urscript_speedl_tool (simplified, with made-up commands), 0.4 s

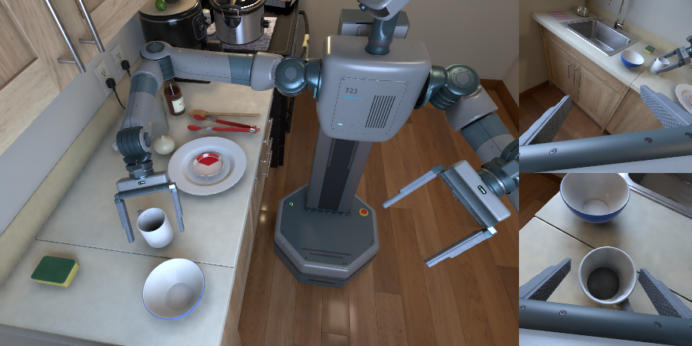R -306 769 438, 14 80 -59, -97 0 -23, 128. L 298 576 324, -81 50 -31, -52 -36 77, 128. Camera 819, -2 76 65, 100 2 0

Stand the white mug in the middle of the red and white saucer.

right: speedl(in_tool([0.001, 0.000, -0.001, 0.00, 0.00, 0.00]), a=5)
right: rq_move(80)
left: speedl(in_tool([0.000, 0.000, -0.001, 0.00, 0.00, 0.00]), a=5)
left: rq_move(0)
